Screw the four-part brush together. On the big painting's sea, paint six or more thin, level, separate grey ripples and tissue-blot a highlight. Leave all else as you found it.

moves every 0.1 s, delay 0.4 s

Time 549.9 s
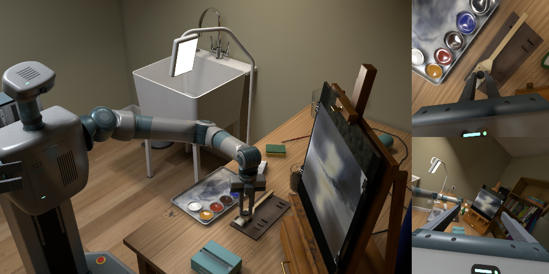C533 R396638426592507540540467414128e308711382 L537777536500600500600500498024e498729609

L500500500500571500500
L500500500500571500500
L500500500500572500500
L500500500499572500500
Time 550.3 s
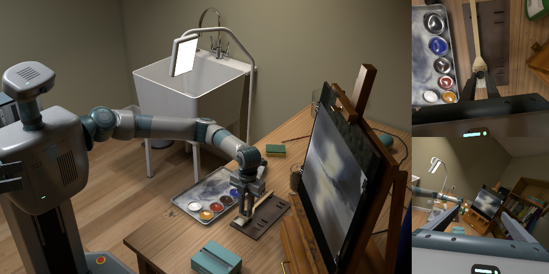C533 R396638426592507540540467414128e308712382 L537777536500600500571500429024e498726610

L500500500499572500500
L500500500499571500500
L500500499500571500500
L500500499500571500500
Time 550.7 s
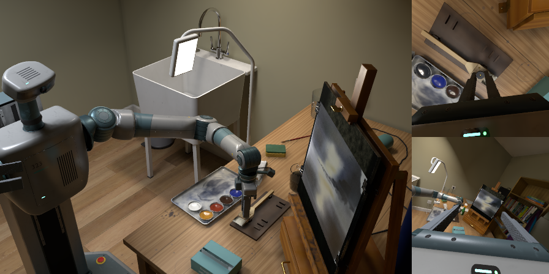C533 R396638426592507540540467414128e308712382 L537777536500600501497501400024e499724610

L500500499500571500500
L499500499499572501500
L499500499499572501500
L499500499499572501500
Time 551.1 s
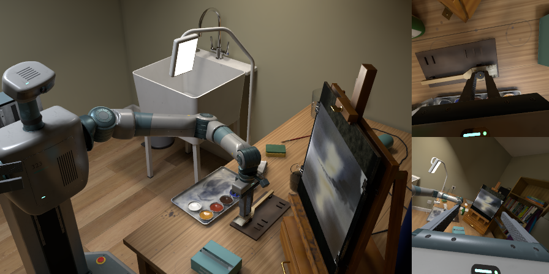C533 R396638426592507540540467414128e308712382 L537778537500600501424500435024e499722611

L499500500500571500500
L499500500500571500500
L499500500500571500500
L499500500500571501500
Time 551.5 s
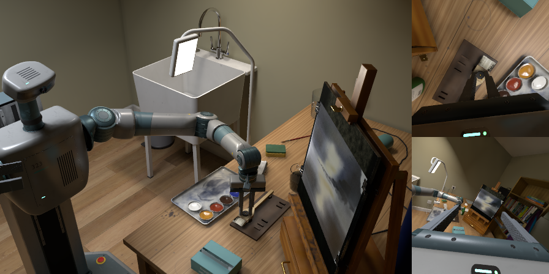C533 R396638426591507540540467414128e308712382 L537778536500600501401500511024e499721611

L499500500500571501500
L499500501500572501500
L499499501500572500500
L499499501500572500500
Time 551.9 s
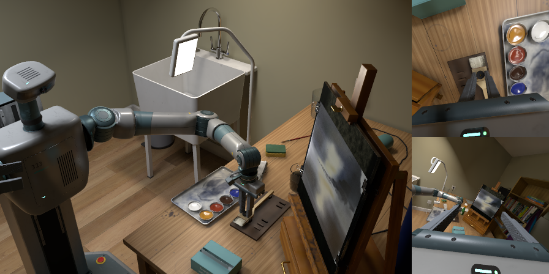C533 R396638426592507540540467414128e308712382 L537778536500600501440500580024e499719612

L499499501500571500500
L499499501500567500500
L499499501500548500500
L499499501500527500500
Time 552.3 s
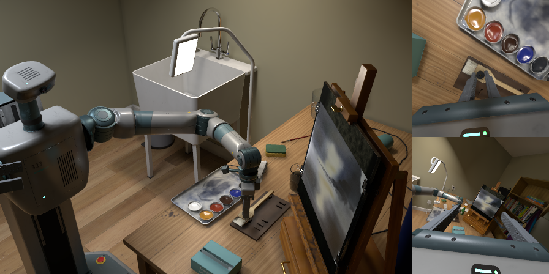C533 R396638426592507540540467414128e308711382 L537778536500600500518500598024e500718612

hold
hold
hold
hold
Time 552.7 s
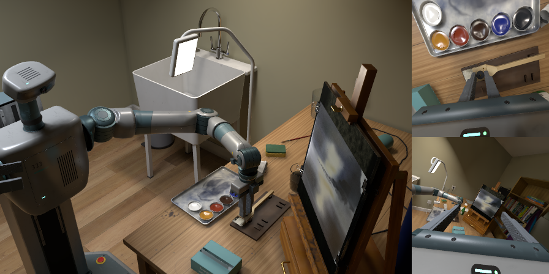C533 R396638426592507540540467414128e308711382 L537778536500600500581500559024e500717612

L499499501500478500510
L499499501500456500509
L499499500500439500500
L499499500500433500500e501501497
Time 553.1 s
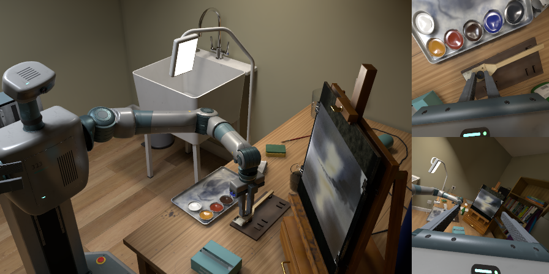C533 R396638426592507540540467414128e308711382 L537778536500600500586500552024e500717612

L500500500500432500500
L500499500500432500500
L499499500500432500500
L499499500500432500500
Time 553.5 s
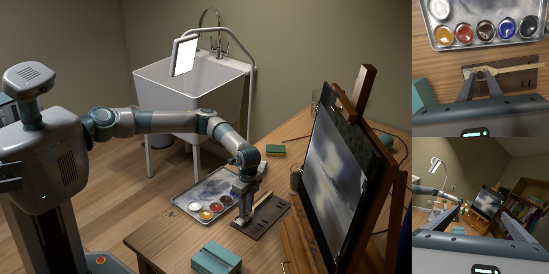C533 R396638426591507540540467414128e308711382 L537778536500600500560500580033e500717612

L499499501500431500500
L499499501500431499500
L499499501500432499500
L499499501500432499500
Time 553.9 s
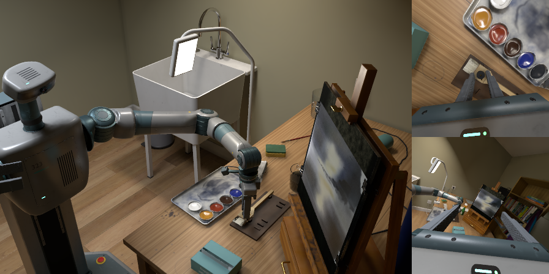C533 R396638426592507540540467414128e308711382 L537778536500600500486500599033e500718612

L500499500500432500500
L500499500500432500500
L499499500500432500500
L499499501500431500500
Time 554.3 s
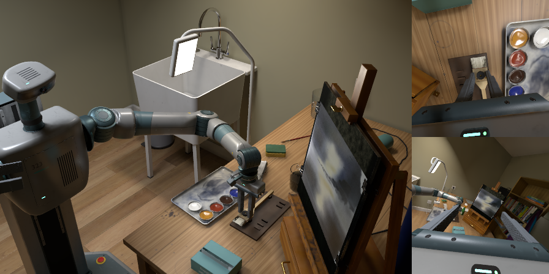C533 R396638426592507540540467414128e308711382 L537778536500600500420500560033e499719612

L499499501500431499500
L499499500500432499500
L499499500500432499500
L499500500500432500500
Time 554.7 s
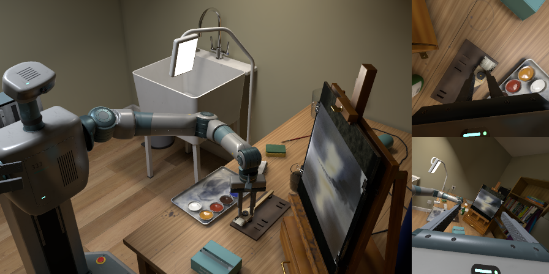C533 R396638426592507540540467414128e308711382 L537778536500600500401500486033e499721611

L499499500500432500500
L499499501500432500500
L499499501500431500500
L499499501500431500500
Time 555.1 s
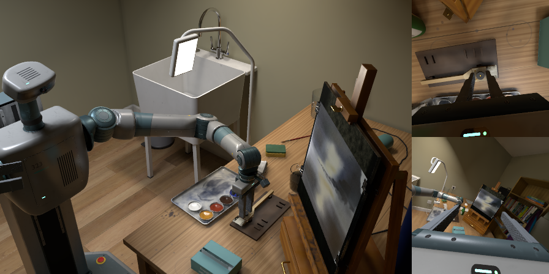C533 R396638426592507540540467414128e308711382 L537778536500600500440500420033e499723611

L500499500500431499500
L500499500501432499500
L499499501501432500500
L499499500500432500500e500504496
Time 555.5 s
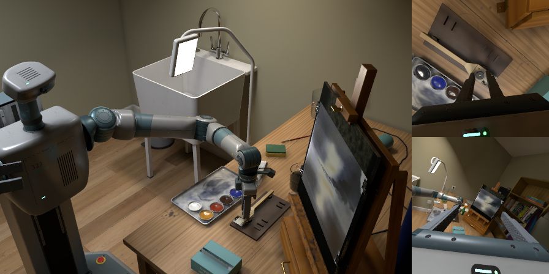C533 R396638426592507540540467414128e308711382 L537778536500600500515500401033e498725611

L499499500500432500500
L499499501500435500500
L499499501500454500500
L499499501500476500486
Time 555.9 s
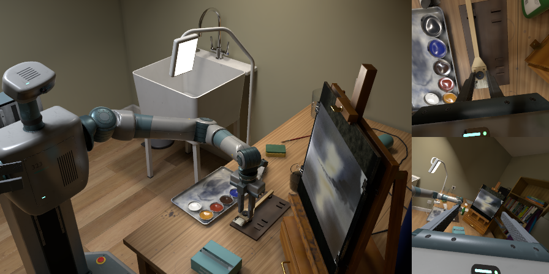C533 R396638426592507540540467414128e308711382 L537778536500600501581500441033e498727610

L500499500500500500500
L500500500500517500500
L499500500500537500500
L499500501500553500496
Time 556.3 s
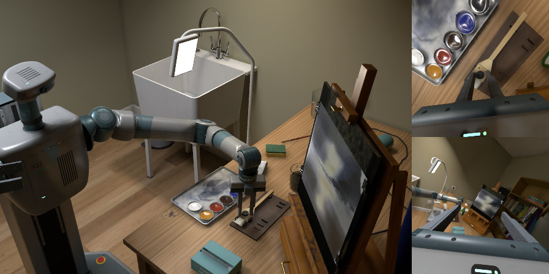C533 R396638426592507540540467414128e308711382 L537778536500600500600500509033e498728609

L499500501500565500500
L499500501500569500500
L499500501500571500500
L500500501500571500500
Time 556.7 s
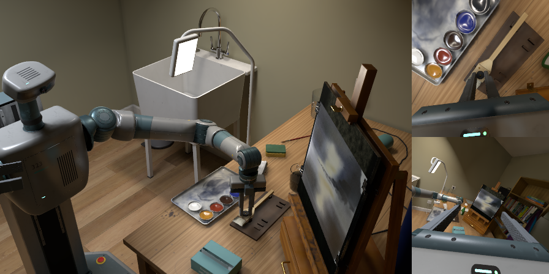C533 R396638426592507540540467414128e308711382 L537778536500600500600500498023e498728609

L500500501500571500500
L500500500500571500500
L500500500500571500500
L500500500500572500500
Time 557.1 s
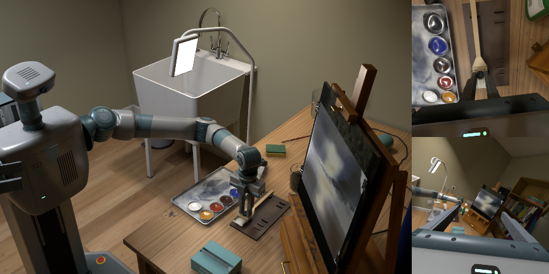C533 R396638426592507540540467414128e308712382 L537778536500600501571500429022e498726610

L500500500499572501500
L500500500499571501500
L499500500499571501500
L499500500499571500500
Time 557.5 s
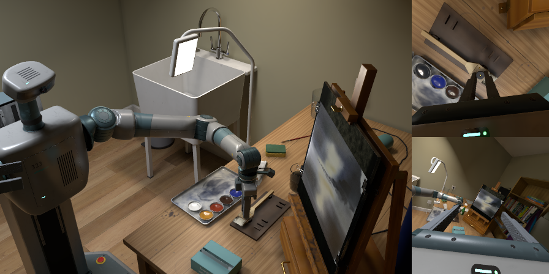C533 R396638426592507540540467414128e308712382 L537778536500600501497501400022e499724611

L499500500500572500500
L499499500500572500500
L499499500500571500500
L499499500500571501500
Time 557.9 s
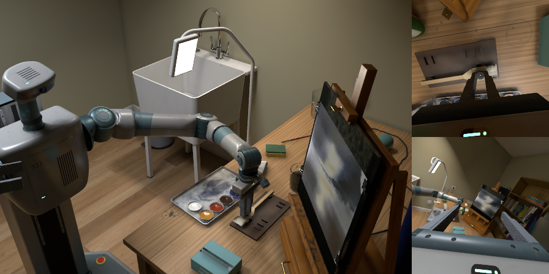C533 R396638426592507540540467414128e308712382 L537778536500600501425500434022e499722611

L499499500500571501500
L499499500500571501500
L499499500500571500500
L500499501500572500500
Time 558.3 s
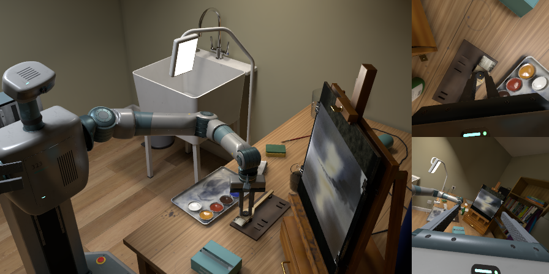C533 R396638426592507540540467414128e308712382 L537778536500600501401500511022e499720612

L500499501500572500500
L500499501500572500500
L499499501500571500500
L499499501500571500500
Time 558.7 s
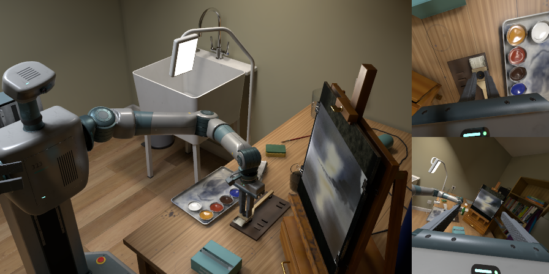C533 R396638426592507540540467414128e308711382 L537778536500600501440499580022e499719612

L499499500500571500500
L499499500500568500500
L499499500500549500500
hold
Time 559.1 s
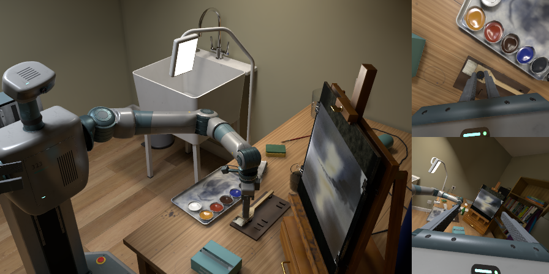C533 R396638426592507540540467414128e308711382 L537778536500600500518500598022e500718612

hold
hold
hold
hold
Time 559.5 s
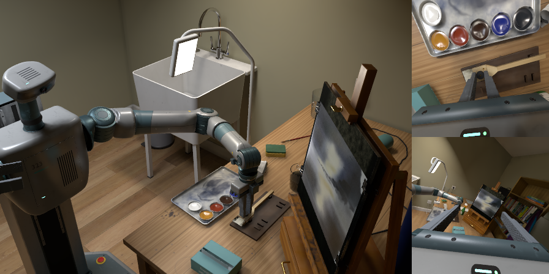C533 R396638426592507540540467414128e308711382 L537778536500600500581500559022e500717612

L499499501500479500510
L499499501500457500500
L499499500500439500500
L499499500500434500500
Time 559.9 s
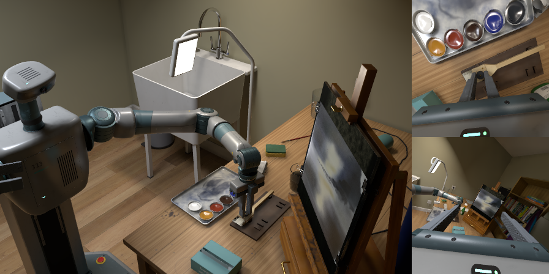C533 R396638426592507540540467414128e308711382 L537778536500600500585500553022e500717612

L500499500500432500500
L500499501500432500500
L500499501500432500500
L499499501500432500500e501501497
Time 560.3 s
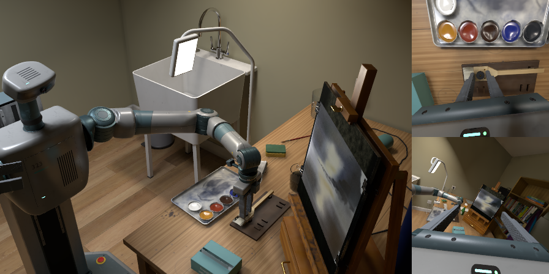C533 R396638426592507540540467414128e308711382 L537778536500600500552500585032e500717612

L499499501500432500500
L499499500500431500500
L499499500500431499500
L499500500500432499500
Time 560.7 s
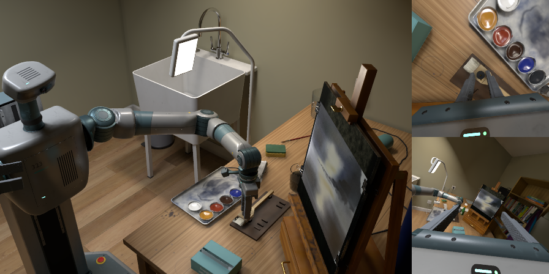C533 R396638426592507540540467414128e308711382 L537778536500600500477500597032e499719612

L499500501500432500500
L499499501500432500500
L499499501500432500500
L499499500500432500500
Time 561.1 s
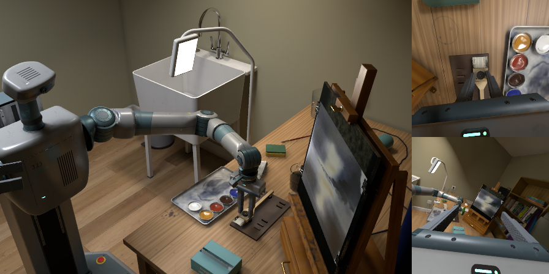C533 R396638426592507540540467414128e308711382 L537778536500600500414500552032e499719612

L499499500500432499500
L500499500500432499500
L500499500500432499500
L499499500500432500500
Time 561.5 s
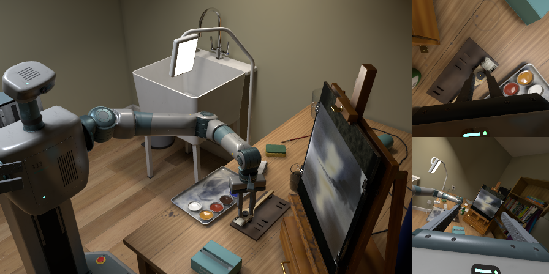C533 R396638426592507540540467414128e308711382 L537778536500600500403500476032e499721612

L499499500500431500500
L499499500500431500500
L499499501500432500500
L499499501500432500500
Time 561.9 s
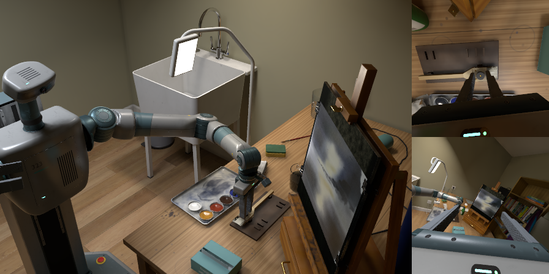C533 R396638426592507540540467414128e308711382 L537778536500600500448500415032e499723611

L499499501500432500500
L500499501500432499500
L499499501501432500500
L499499500501432500500
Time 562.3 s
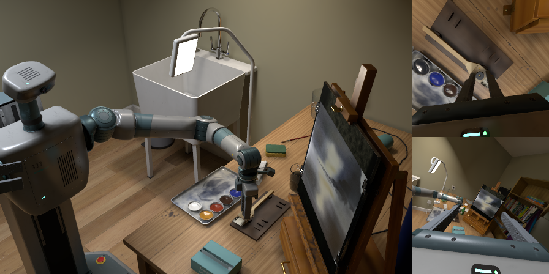C533 R396638426592507540540467414128e308711382 L537778536500600500524500403032e498725610

L499499500500432500500
L499499500500435499500
L499499501500454500500
L499499501500476500486
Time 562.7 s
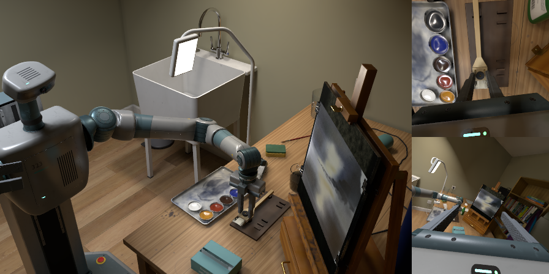C533 R396638426592507540540467414128e308711382 L537778536500600500586500448032e498727610

L500499501500499500500
L500500500500516500500
L499500500500535500500
L499500500500550500500
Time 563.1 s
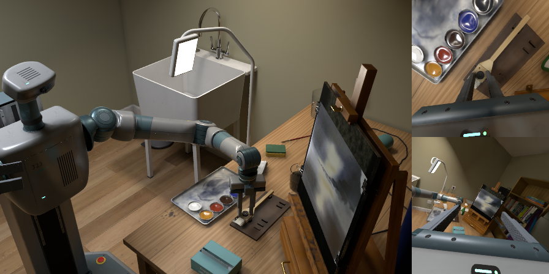C533 R396638426592507540540467414128e308711382 L537778536500600500599500512029e498729609

L499500500500559500500
L499500501500563500500
L499500501500564500500
L499500501500565500500
